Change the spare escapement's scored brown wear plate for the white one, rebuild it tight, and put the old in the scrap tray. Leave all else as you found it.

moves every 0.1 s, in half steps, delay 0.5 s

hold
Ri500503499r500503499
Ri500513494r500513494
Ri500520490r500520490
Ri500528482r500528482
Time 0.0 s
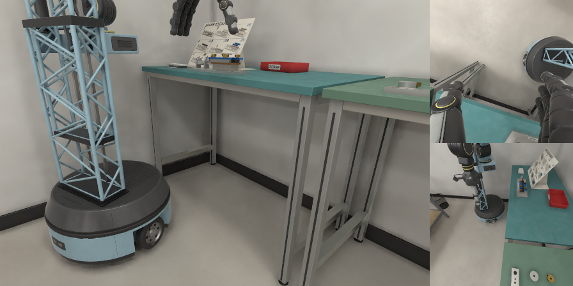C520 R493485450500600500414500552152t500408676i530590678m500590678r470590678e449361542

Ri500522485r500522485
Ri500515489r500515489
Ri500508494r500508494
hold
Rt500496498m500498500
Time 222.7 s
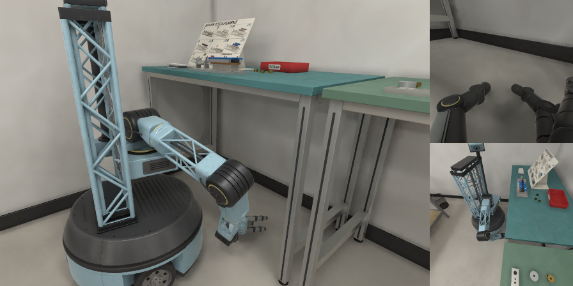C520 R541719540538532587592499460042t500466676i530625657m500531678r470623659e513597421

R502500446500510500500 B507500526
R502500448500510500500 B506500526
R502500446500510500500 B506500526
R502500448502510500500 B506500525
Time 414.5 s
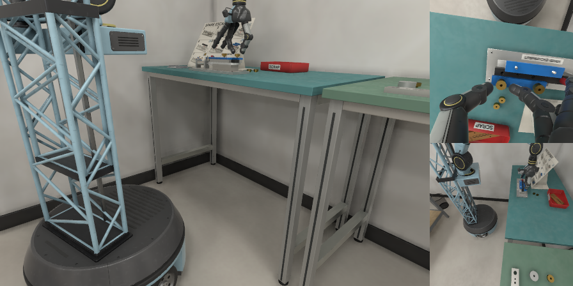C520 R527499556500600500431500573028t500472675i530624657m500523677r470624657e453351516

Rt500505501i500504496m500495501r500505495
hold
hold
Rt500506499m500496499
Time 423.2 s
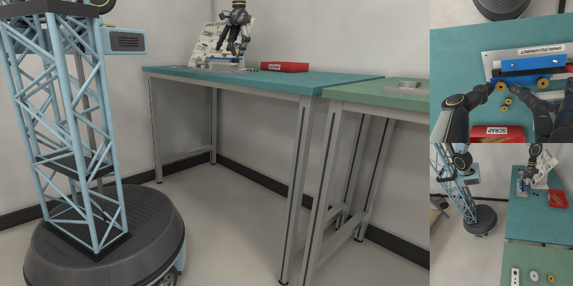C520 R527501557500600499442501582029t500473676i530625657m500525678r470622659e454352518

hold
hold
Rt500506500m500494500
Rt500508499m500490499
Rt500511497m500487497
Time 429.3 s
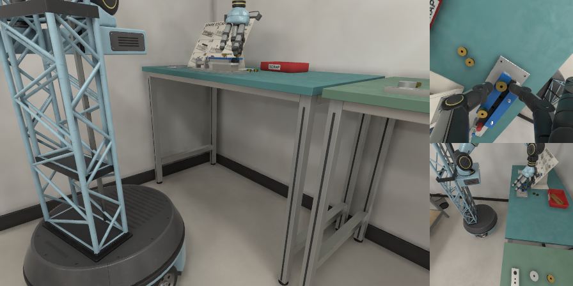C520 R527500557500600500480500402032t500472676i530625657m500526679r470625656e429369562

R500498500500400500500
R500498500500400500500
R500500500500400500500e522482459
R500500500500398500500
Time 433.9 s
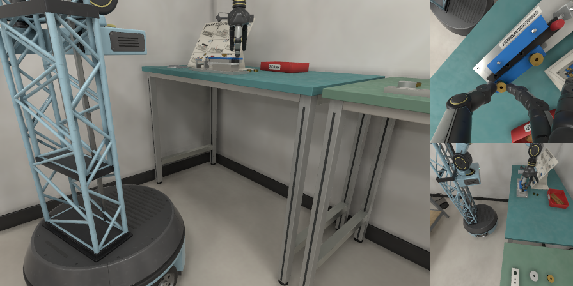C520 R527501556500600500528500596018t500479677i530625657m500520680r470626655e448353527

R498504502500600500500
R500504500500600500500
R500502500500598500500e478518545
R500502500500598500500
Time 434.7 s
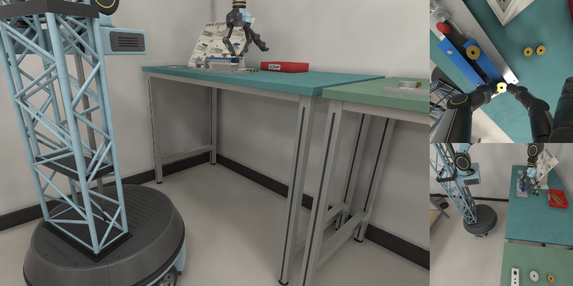C520 R527501556500600501599500483018t500479677i530625657m500520680r470626655e440358543

R500504500500600500500
R500504500498600500500
R498504500498600500500
R498504500500600500500
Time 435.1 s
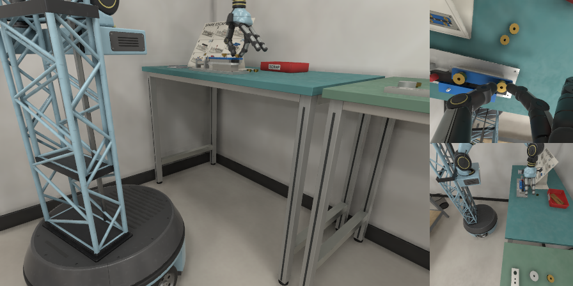C520 R527501557500600501570501428018t500479677i530625657m500520680r470626655e436361549

R498504500500598500500
R498504500500596500500e482546551
R498504500500596500500
R498504500500596500500
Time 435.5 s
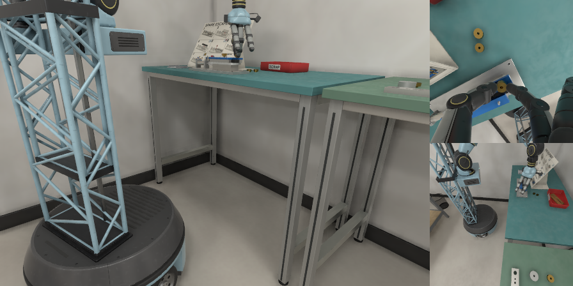C520 R527501557500600501505501400018t500479676i530625657m500520680r470626655e431367560

R498504498500588502500
R498504500500556502500e493534528
hold
hold
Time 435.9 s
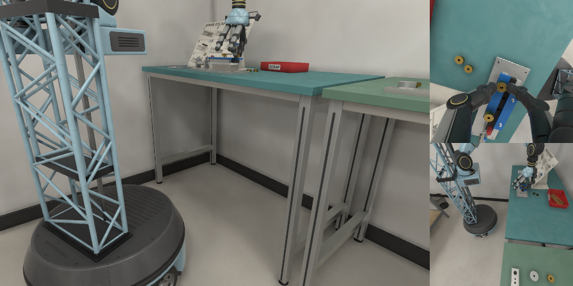C520 R527501557501600500432501427018t500479676i530625657m500520680r470626655e425377572

hold
Rt500500499i500501499m500498499
Rt500499500i500501500m500499500
Rm500501500
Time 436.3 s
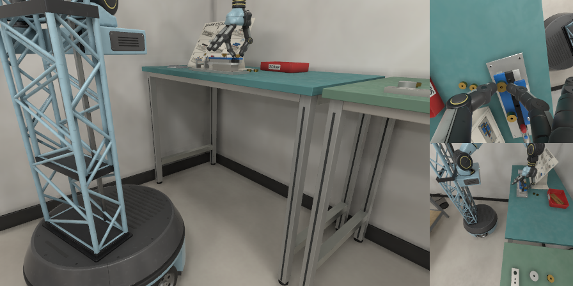C520 R527501557501600500405501469017t500479676i530625657m500520680r470626655e424383577

R500502500
R500500500500488500500t500500499i500501499m500501500
R500498500500470500500t500499500m500501500
R498496498500442500500t500496499m500505499
R500496498500420500500t500492499m500507498r500499501
R500494500500408500500m500504498
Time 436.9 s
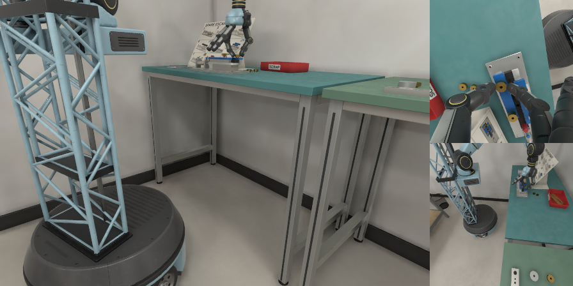C520 R527501557501600500405501470021t500477677i530624658m500521680r470626655e424384577

R500496500500404500500t500497500e516460461
R500498500500402500500t500501500m500499499
R500500500500402500500i500502498
R500500500500404500500
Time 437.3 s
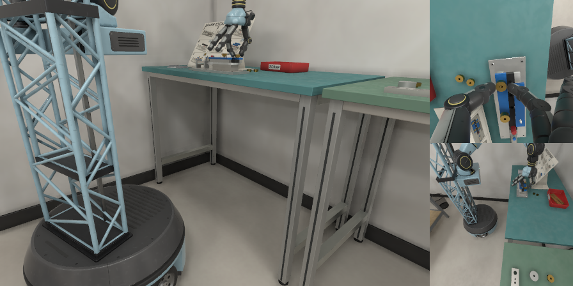C520 R527501557501600500418501443025t500475676i530623659m500524680r470626655e424380574

R500498500500404500500
R500498500500402500500i500503497
R500498500500402500500
R500500500500402500500e520476457
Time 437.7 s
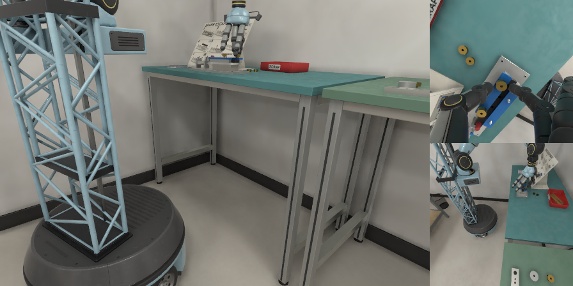C520 R527500557500600500474500403032t500471676i530623659m500526678r470625656e428371566

R500500500500400500500
R500500500500398500500
R500498498500398500500
R500498500500400500500
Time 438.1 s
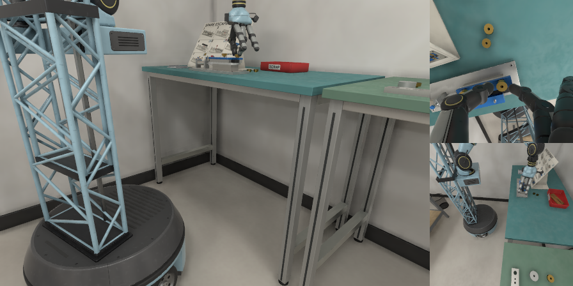C520 R527500557500600500543500410030t500472676i530622659m500526678r470625656e433364555

R500500500500400500500e521486463
R500500500500398500500
R500500500500398502500
R500498500500400500500
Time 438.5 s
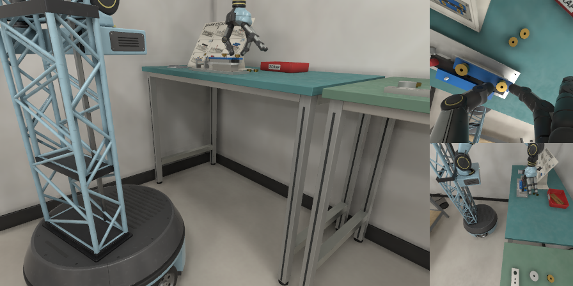C520 R527500557500600500593500462030t500472676i530622659m500526678r470625656e438359546

R500498500500402500500
R500500500500402500500
R500500500500402500500e517494471
R500500498500404502500
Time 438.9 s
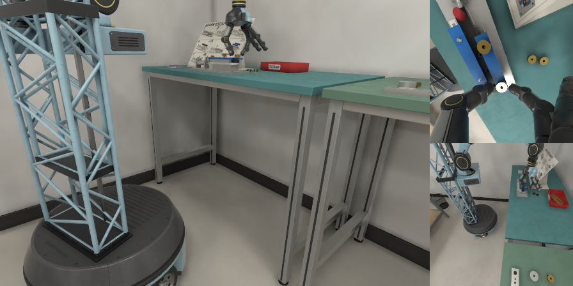C520 R527501557500600500594500535030t500472676i530622659m500526678r470625656e442355537

R500500500500404502500
R502500500500404500500
R500500500500402500500
R498502500500402500500
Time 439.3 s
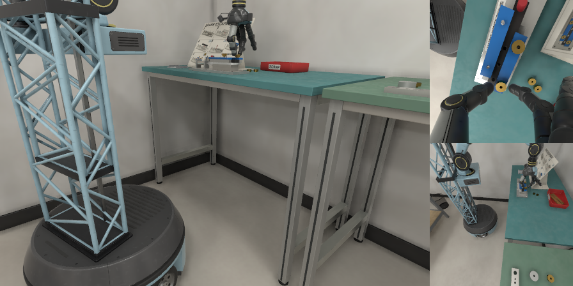C520 R527500557500600500539500592030t500472676i530622659m500526678r470625656e447353528

R500506500502404500500
R502508500502426500500e515502483
R500504500500462500500
hold
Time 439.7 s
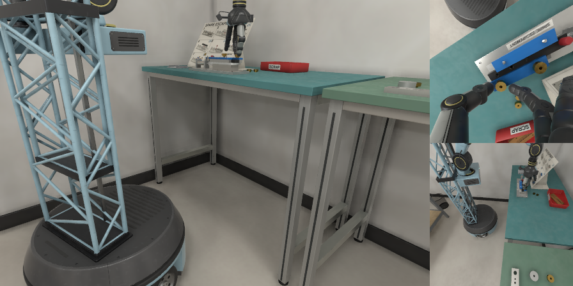C520 R527500557500600499469501595030t500472676i530622659m500526678r470625656e451352521

hold
hold
Rt500507500i500504496m500491500r500501499
hold
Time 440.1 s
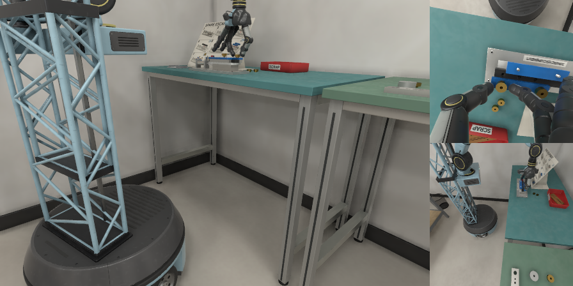C520 R527502557500600500426500567030t500472676i530622659m500526678r470625656e454352517

hold
Rt500507500i500505496m500495500
R500500500t500509500m500492499
Rt500512499i500503497m500488498
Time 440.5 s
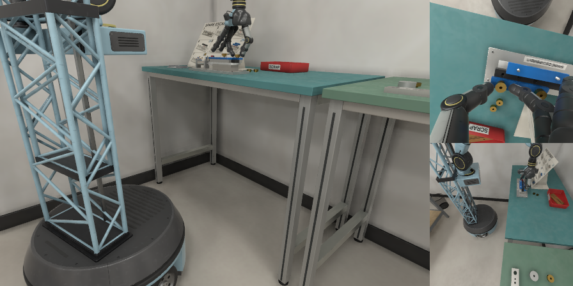C520 R527502557500600499426500567030t500472676i530622659m500526678r470625656e454352517

Rt500514497m500485496
Rt500515495m500482494
Rt500515493m500480492
Rt500516491
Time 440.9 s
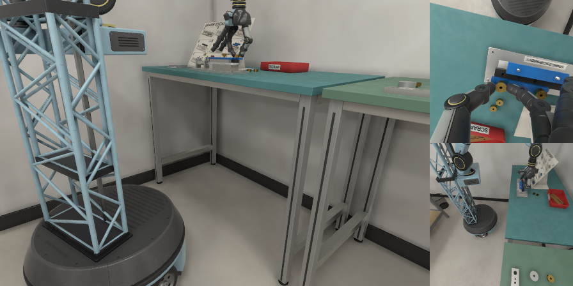C520 R527501557500600499426500567021t500477677i530625657m500520679r470626655e454352517

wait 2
R498502500500538500500
R498502500500578500500
R498500500500598500500
R498502502500600500500
R500502502500600500500
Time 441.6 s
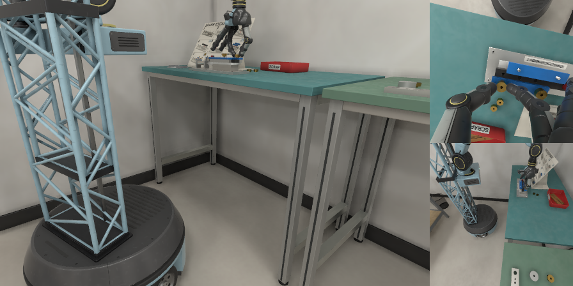C520 R527501556500600499426500567018t500478676i530626655m500520680r470626655e454352517

R500502502500598500500
R500502502500598500500
R500504502500598500500e481508537
R500504500500598500500
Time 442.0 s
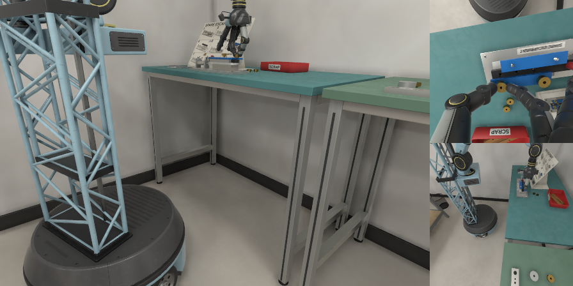C520 R527501556500600500471500596016t500480674i530626655m500520680r470626655e451352523

R500502500502600500500
R500504500502602500500
R500504500500604500500e478514543
R500504500498604500500
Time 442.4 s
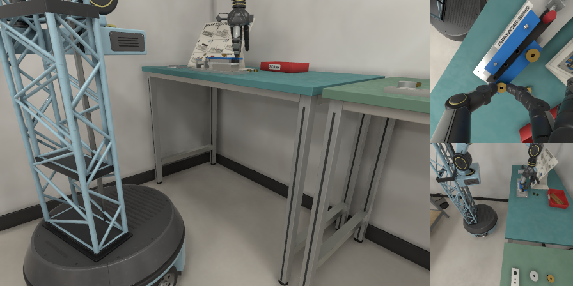C520 R527501556499600499533501594016t500481674i530626655m500520680r470626655e448353527

R500504500500602498500
R500504500500602498500
R500504500500604500500
R500504500500604500500e476524553
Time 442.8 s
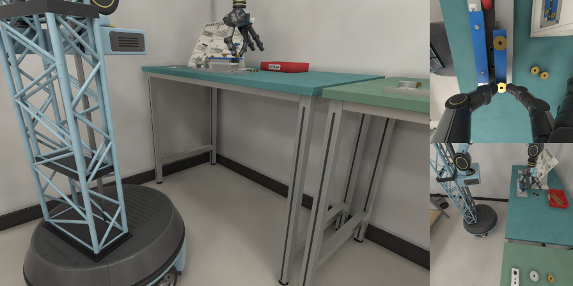C520 R527501557499600501591501541015t500482674i530626655m500520680r470626655e443356537

R500504498500602500500
R498504498498598500500
R498506498498598500500
R498508500498598500500t500488506m500497498
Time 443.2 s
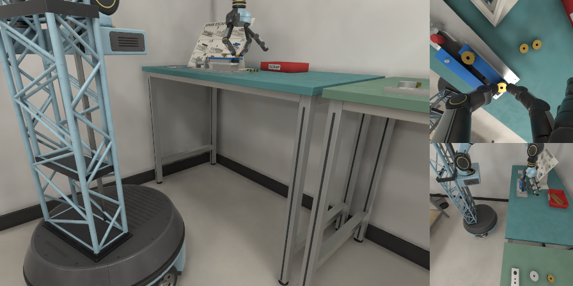C520 R527501557500600501595500468015t500482674i530626655m500520680r470626655e439359545

R498508502498596500500t500479509m500496497
R498508502498592500500t500476509m500495496e476542553
R498510504500586500500t500472509m500495497e478542551
R500514506500578500500t500469508m500498499
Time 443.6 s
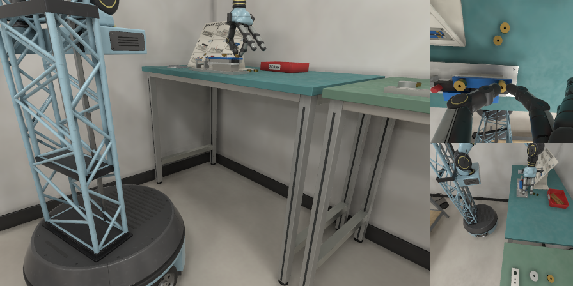C520 R528501556500600501556501417007t500488671i530626655m500518679r470626655e435362553

R500512502498570502500t500487503m500501503
R500510504500562500500t500508497m500499503
R500510506500554500500t500517496m500497503
R500512504500542500500t500517495m500496502
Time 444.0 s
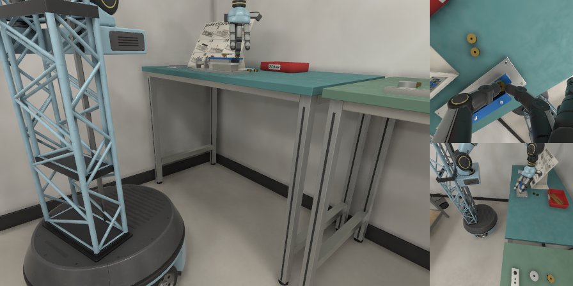C520 R527500556501600501490501401007t500485674i530626655m500515677r470626655e430368562

R500514504500530500500t500511497m500496502
Rm500497503
Rm500499503
Rt500503499m500502503
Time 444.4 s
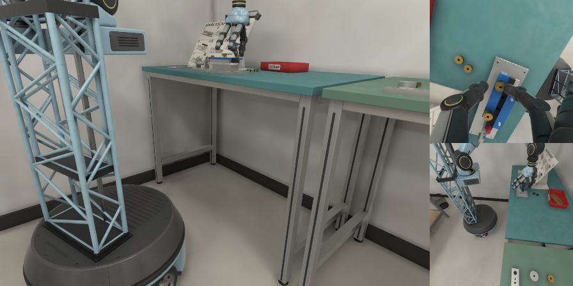C520 R527500556501600500438501422027t500465680i530626655m500515676r470626655e426376571

Rm500505504
Rt500500499i500499501m500507501r500499501
Rt500496500m500512501
Rt500492500m500518500
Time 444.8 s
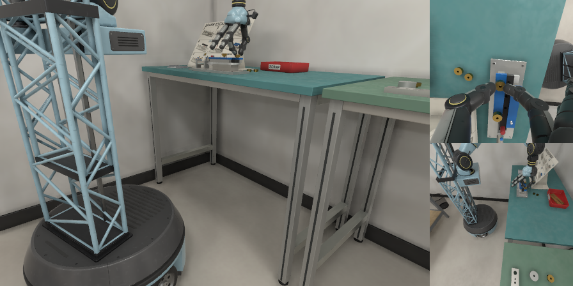C520 R527500556500600499424500434012t500478676i530626655m500513677r470626655e425378572

Rt500492500i500499501m500519502r500499501
Rm500518502
Rt500497500m500503501
Rm500496500
Rm500493500
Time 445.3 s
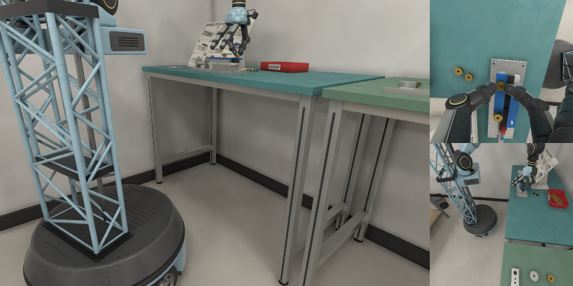C520 R527500557500600499425500434015t500478676i530625656m500516675r470625656e425378573

hold
hold
R500498500
hold
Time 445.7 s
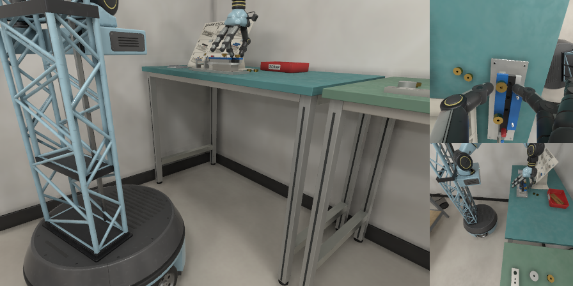C520 R527502557501600500425500434039t500471676i530625657m500533678r470625657e426378573

R500490500
R500478500
R500470500
R500468500
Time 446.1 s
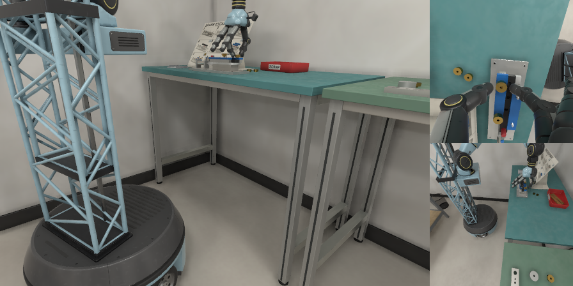C520 R527502557501600500425500434033t500471676i530625657m500527678r470625657e426378573

R500474500e492494498
R500484500e496500500
hold
hold
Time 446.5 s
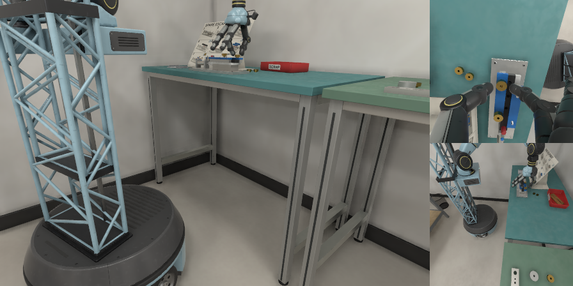C520 R527499557501600500425500434033t500471676i530625657m500527678r470625657e425377572

hold
Rt500498500i500488509m500502500r500488509
Ri500480515r500480514
Ri500481514r500480514
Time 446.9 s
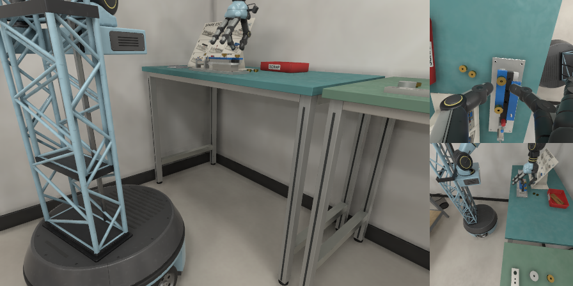C520 R527494557501600500425500434033t500471676i530625657m500527678r470625657e423375571

Ri500479512r500479512
Ri500478511r500478511
Ri500478510r500478510
Ri500477508r500477508
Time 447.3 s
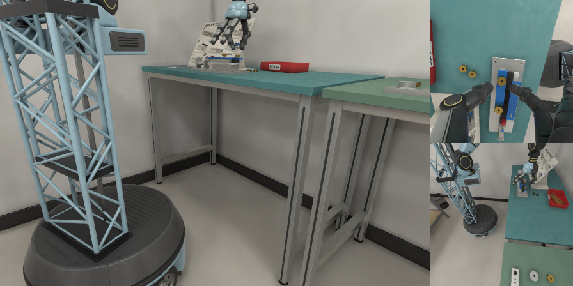C520 R527494557501600500425500434035t500470676i530616664m500528678r470615664e423376571

Ri500477507r500477507
Ri500477505r500477505
Ri500477504r500477504
Ri500476502r500476502
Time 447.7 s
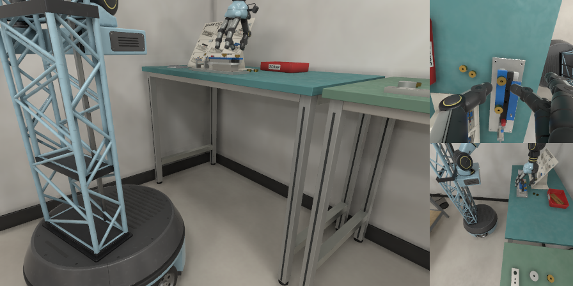C520 R527494557500600500425500434036t500469676i530590679m500529678r470590678e423376571

Ri500476501r500477501
R500498500i500477499r500477499
R498490502i500477498r500477498
R496482504500494500500i500477497r500477497
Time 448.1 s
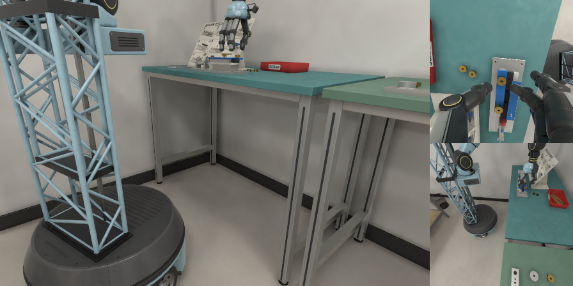C520 R527494557500600500425500434036t500469676i530567685m500529678r470566685e423376571

R494482508500464500500i500477495r500478495
R492488510500430500500i500479494r500478494
R492492510500410500500i500484494r500479492
R492496510500402500500i500489494r500483493e510458452
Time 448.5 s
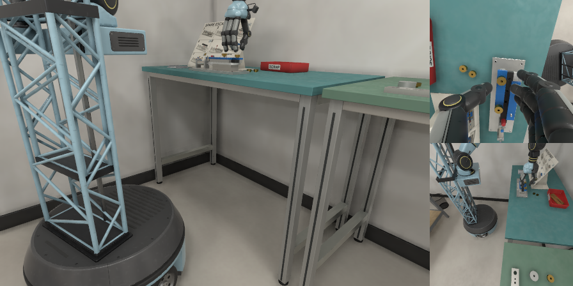C520 R527494557501600500425500434036t500469676i530538686m500529678r470539686e423376571

R492498512500398500500i500492495r500488493e512462454
R489498514500398502500i500493495r500492494
R490498512500398500500i500494495r500494494
R492500510500398500500i500495495r500494494
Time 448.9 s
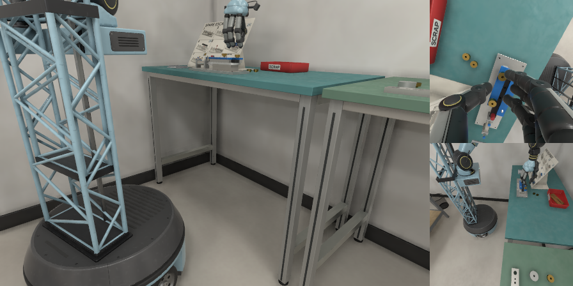C520 R526491559501600500451500413037t500469676i530512681m500529678r470512681e422371566

R490500512500398500500i500495495r500495494
R492498512500398500500i500496495r500495494
R490498512500398500500i500496494r500496494e516478461
R492498512500398500500i500496494r500496494e515482465
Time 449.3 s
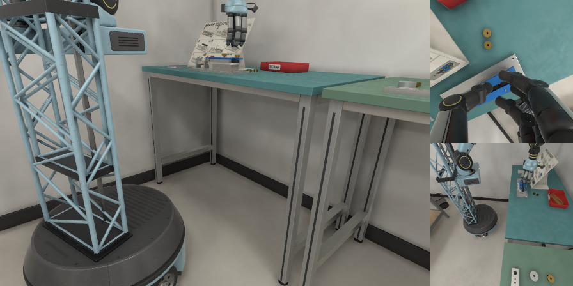C520 R524490561500600500522500402037t500469676i530501675m500529678r470497672e424362557

R490500512500398500500i500496494r500496494e515484465
R492500512500400500500r500496494
R490500510500400502500r500497494
R492498512500398502500r500497494
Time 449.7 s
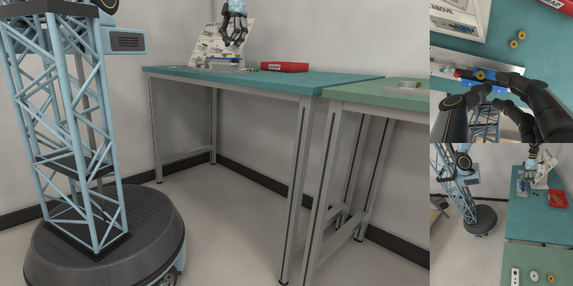C520 R522490563500600500587500451036t500469676i530495667m500529678r470490664e429355544

R492500512500398500500r500498494
R490500512500398500500r500498495
R490500512500398500500
R492498512500398502500e513494476
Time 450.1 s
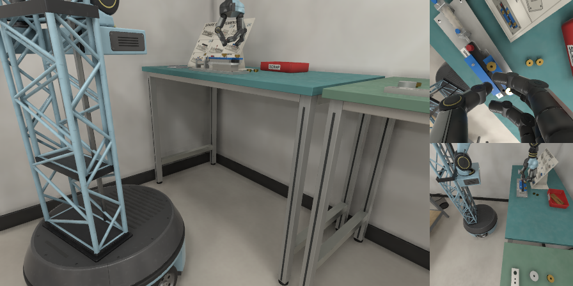C520 R520490566500600500598500522036t500469676i530491662m500529678r470485657e432351537

R492498510500400502500e511496478
R490500512500400500500e513496478
R490500510500402500500e513494478
R492500510500404500500
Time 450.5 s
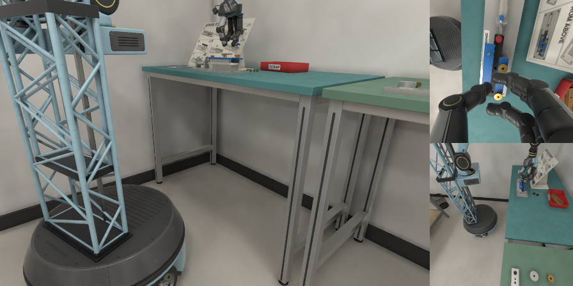C520 R518490568500600500564500577036t500469676i530491661m500529678r470483650e435350532

R492502512500404500500
R490506512500412500500
R490510512500424500500
R492518510500450500500
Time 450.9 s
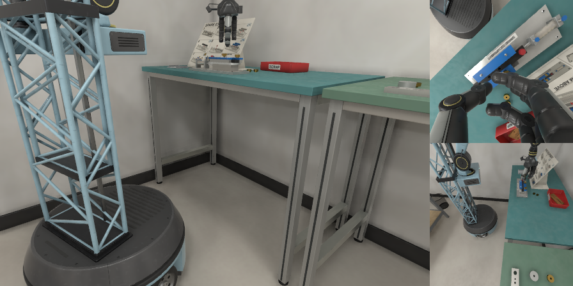C520 R516490570500600499496501600036t500469676i530491661m500529678r470482650e438349527

R496524506
R500522502
R500516500
R500510500
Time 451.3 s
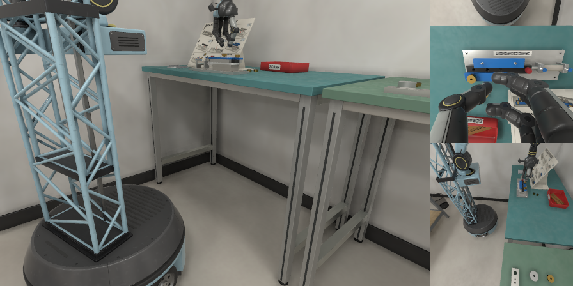C520 R514492573500600499431501572036t500469676i530491661m500529678r470482650e441348523

R500508500
R500504500
hold
hold
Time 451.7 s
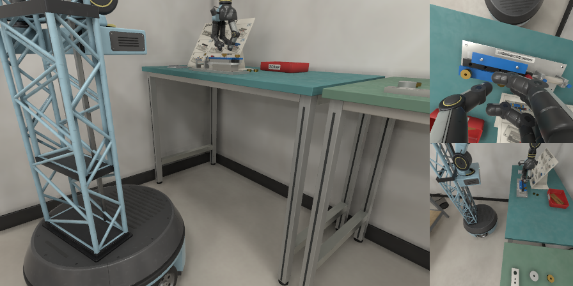C520 R513495574500600499425501566036t500469676i530491661m500529678r470482650e443349524

R498508500
R498516502
R498520502
R498518500
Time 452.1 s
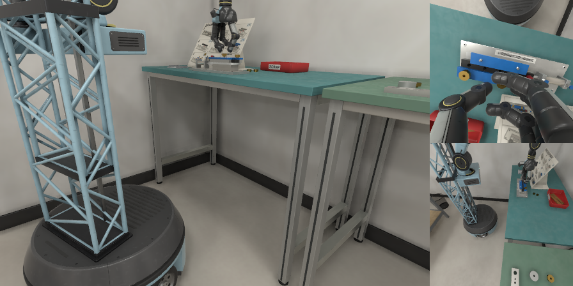C520 R513497574500600499425501566036t500469676i530491661m500529678r470482650e444350524

R498512498
hold
R500500500
hold
